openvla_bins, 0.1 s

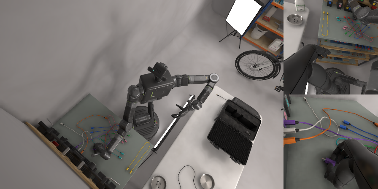R -457 529 1623, -53 51 68, -28 -86 43, 1, tips 18 35 105, 18 57 107, 7 44 65, -10 41 58, -21 40 53. L 320 154 1641, -67 -12 73, 41 -88 23, 96, tips 15 12 123, 21 -106 124, 4 -106 125, -13 -107 122, -28 -104 102. Base. Camera 1720, 13 -47 -87

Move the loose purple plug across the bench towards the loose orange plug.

128 121 123 128 128 129 0 128 128 128 128 128 128 128 128 127 128 128 128 128 128 127 128 128 128 128 128 128 255 128 128 128 128 128 128 128 128 128 128 128 128 128 128 128 128 128 128
